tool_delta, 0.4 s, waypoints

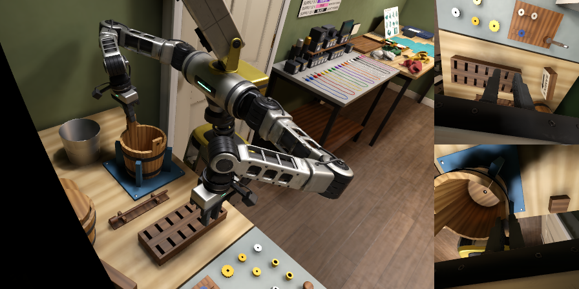R -225 660 925, 20 98 4, -69 11 72, 9. L 69 611 472, 0 100 0, -71 0 -70, 22. Base. Camera 864, 9 62 78, 99 -14 0

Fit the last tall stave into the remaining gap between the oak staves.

R500500499500500500513 L500500500
